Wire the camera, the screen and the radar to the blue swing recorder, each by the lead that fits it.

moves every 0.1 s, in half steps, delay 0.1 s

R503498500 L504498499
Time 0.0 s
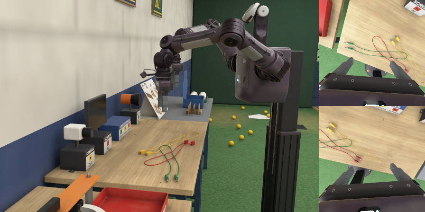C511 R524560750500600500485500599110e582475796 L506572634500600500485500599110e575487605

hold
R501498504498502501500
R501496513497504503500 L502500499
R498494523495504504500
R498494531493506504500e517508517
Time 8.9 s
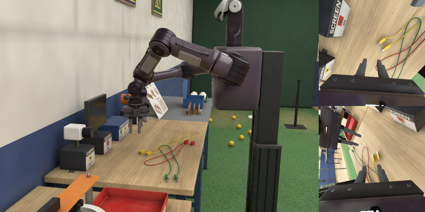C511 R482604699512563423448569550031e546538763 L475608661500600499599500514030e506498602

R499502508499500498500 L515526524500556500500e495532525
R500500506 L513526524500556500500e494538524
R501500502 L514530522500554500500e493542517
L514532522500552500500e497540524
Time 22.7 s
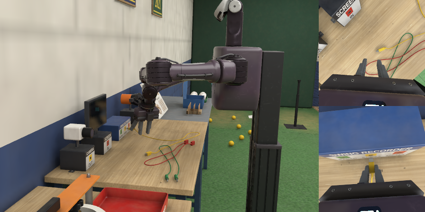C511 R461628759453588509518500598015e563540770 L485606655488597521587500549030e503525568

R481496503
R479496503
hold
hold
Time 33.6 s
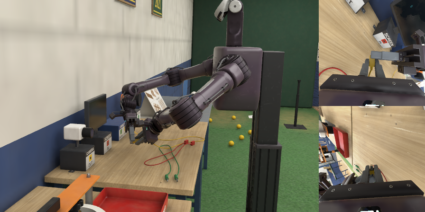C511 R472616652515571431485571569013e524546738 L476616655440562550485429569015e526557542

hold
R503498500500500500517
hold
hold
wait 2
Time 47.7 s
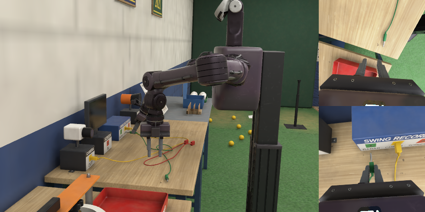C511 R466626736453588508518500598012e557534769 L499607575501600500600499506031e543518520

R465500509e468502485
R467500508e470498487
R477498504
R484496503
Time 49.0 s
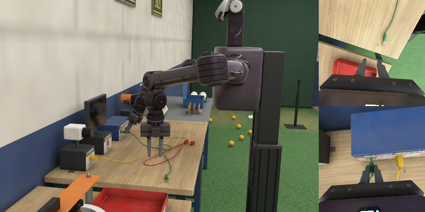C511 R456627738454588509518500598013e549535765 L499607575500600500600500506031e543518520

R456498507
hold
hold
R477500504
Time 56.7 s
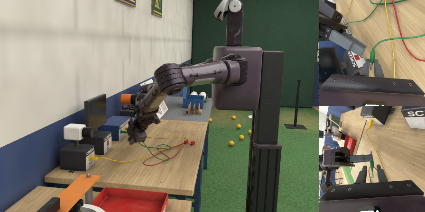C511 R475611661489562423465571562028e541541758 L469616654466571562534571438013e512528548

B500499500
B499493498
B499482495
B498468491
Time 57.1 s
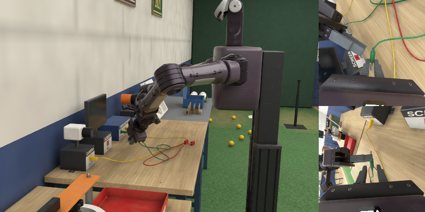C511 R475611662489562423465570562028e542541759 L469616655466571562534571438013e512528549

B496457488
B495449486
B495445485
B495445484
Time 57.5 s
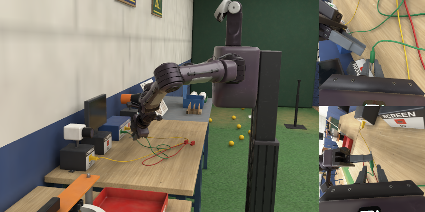C511 R480611688486562423468571563028e551541786 L474616681468571563532571437013e512528577

R500498494 B495448485
B496454487
B497463490
B498474493
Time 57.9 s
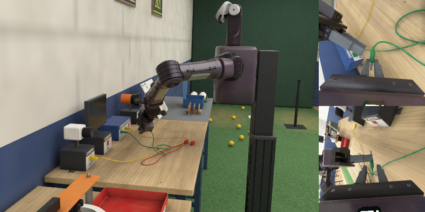C511 R486611715482562424470571564028e561541807 L479616709471571564529571435013e513528600

B499487496
hold
hold
hold
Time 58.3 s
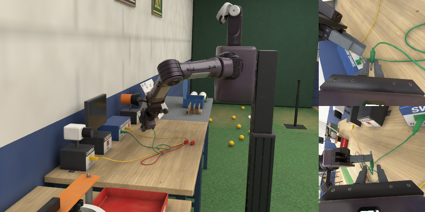C511 R488611721482562424471571565028e562541811 L481616715471571565528571435013e514528604

hold
L504498507
hold
hold
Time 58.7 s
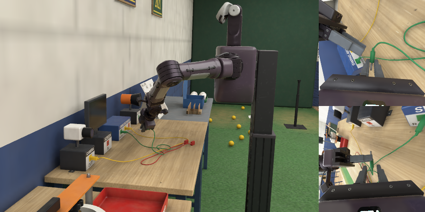C511 R487611721482562424471571565028e562541811 L481616714472571565528571435013e514529604

hold
R500500494
R500512482500502500500
R499522469
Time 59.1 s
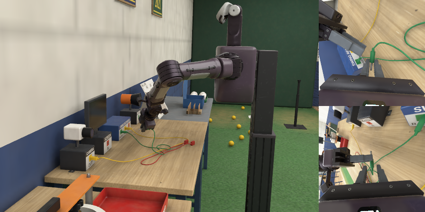C511 R487611720482562424471571565028e562541811 L481616714472571565529571435013e514529604

R499522469
R497516476500502500471
R499510487
R502502496500500500500
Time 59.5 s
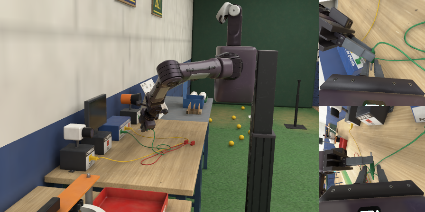C511 R486615714481562424472571565028e559545808 L481616714472571565529571435013e514529604

hold
hold
hold
hold
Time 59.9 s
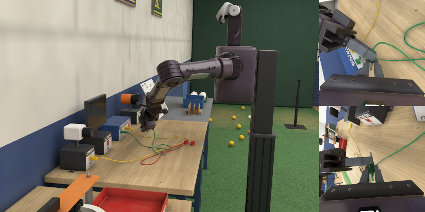C511 R486616714481562424472571565013e559545807 L481616714472571565529571435013e514528604

hold
L503498500500500500517
hold
hold
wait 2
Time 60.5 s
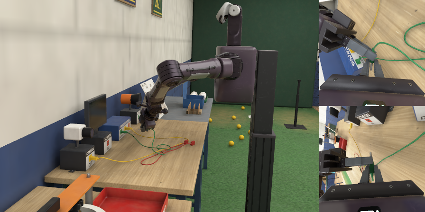C511 R486616714481562424472571565012e559545807 L481616714472571565529570435015e514528604

L502500499
L502498496
L507486486
R501498504 L513470473500498500500
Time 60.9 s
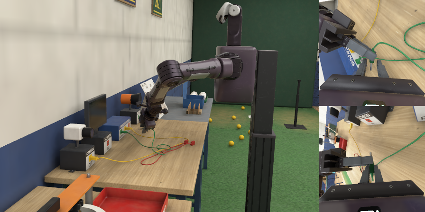C511 R486616714481562424472571565012e559545807 L481615713472571565529570435030e514528603

R504500529504502502500 L513458451493492495500
R506502556508506503500 L511456437487486488500
R508504588515512505500 L508470445479476479500
R508506613522518507500e551470538 L503486460472466468506e481460533
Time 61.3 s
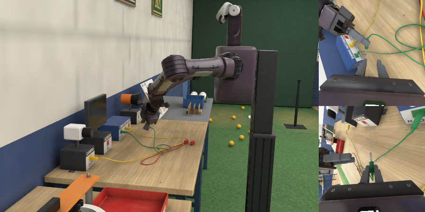C511 R487617726476567429474566571012e565543812 L483607701472579555542561433030e518521596

R506506622526520509500e554466535 L499496472471462464500e472464553
R506508622526520509500e555472529 L500498476476462463500e474474555
R507508621527520506500 L503498476479462460500
R507506621528522505500 L503496476483462459500
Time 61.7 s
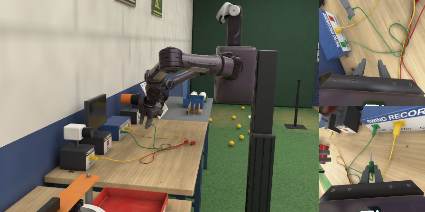C511 R488618750463576446481551584012e575537818 L483606696482592534570536439036e514516604

R506506619528522505500 L503498479489460460500
R504506621528520505500 L503498482491460460500
R506508622528520502500 L503498482496460459500
R506508622527520500500 L504498483499460459500
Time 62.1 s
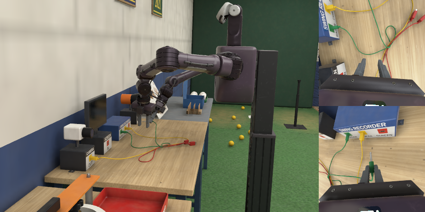C511 R489620777454583469494532595012e586534822 L483606692503597524592506462036e511515611

R504508621527520500500e514486504 L502498485501460459500
R506506619526518499500 L501496486506460461500
R503506619523516499500 L498496486508458461500
R502508618523516499500 L498496486510458462500
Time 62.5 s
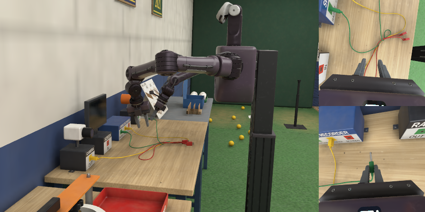C511 R490622807452587495510511599012e592531823 L483605689527591532596473496036e511521611

R498510619520514499500 L497496487512458465500
R494510614514510498500 L494496487515458466500
R489512597 L491496487516462470500
R485514577503502500500 L492498488514470477500
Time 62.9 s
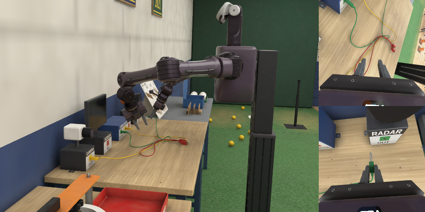C511 R489625830453588508517501598012e591531823 L482605687536580549585450518036e512526606

R484512549 L495498491511478485500
R483506523 L498498494506486492500
R490502506 L500498497502494496500e500498503
R498498501e485498498
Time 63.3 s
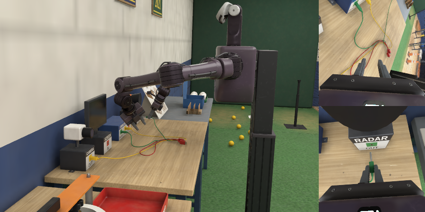C511 R485628840453588508518500598012e586533822 L480605686536572559576441527036e515531602

L503498497
hold
hold
hold
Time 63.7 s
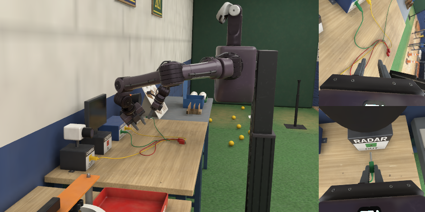C511 R485628840453588508518500598012e585533822 L480604685536572559576440527036e515530602

R502498496
L503500497
hold
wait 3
R486498505
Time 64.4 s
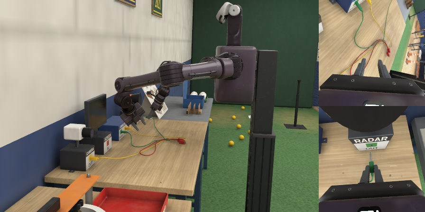C511 R485628840453588508518500598012e585533822 L480605685536572559576440527036e515530602

R470498511
R468498509
R477496504
R483496502
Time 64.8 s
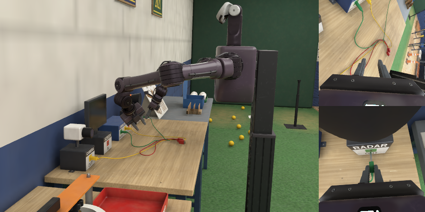C511 R480628842453588508518500598012e580534820 L480605685536572559576440527036e515530602

R483496502
R492498499
hold
hold
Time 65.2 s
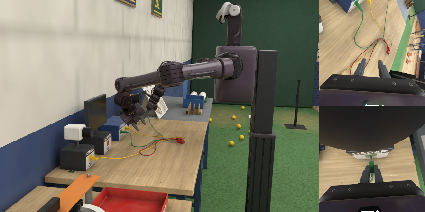C511 R477628842453588508518500598012e577535819 L480605685536572559576440527036e515530602

hold
R484498500
R469498504
R461496504
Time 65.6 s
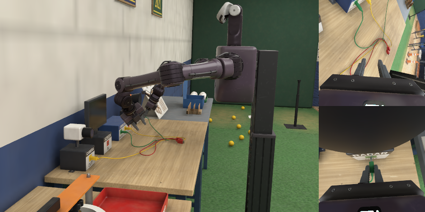C511 R475628843453588508518500598012e575535818 L480605685536572559576440527036e515530602

R457496506501502502500
R464498505
R473498502
R474500504
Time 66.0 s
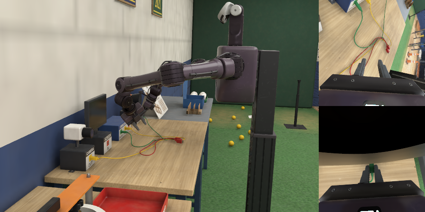C511 R472628843455589508518500598012e569537815 L481604685536572559576441527036e515530602

hold
hold
R487498501
R500496497
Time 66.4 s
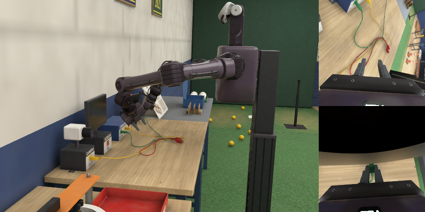C511 R472628843455589509518500598012e568537815 L481604685536572559576440527036e515530602

R503496497
R503496495
R502496496
hold
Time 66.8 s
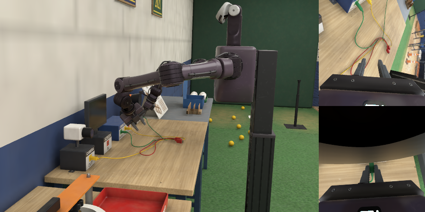C511 R472628843454588509519500598012e571536817 L480605685536572559576440527036e515530602

hold
hold
R502496496
R499496496500500503517
hold
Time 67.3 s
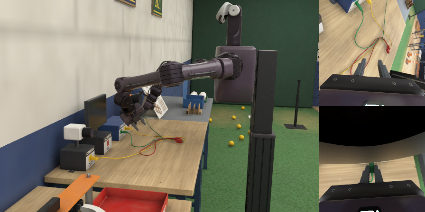C511 R472628843454588509519500598012e572536817 L480605685536572559576440527036e515530601

hold
hold
R504496499501500502500 L506500500501500502494
R509486498 L526500515
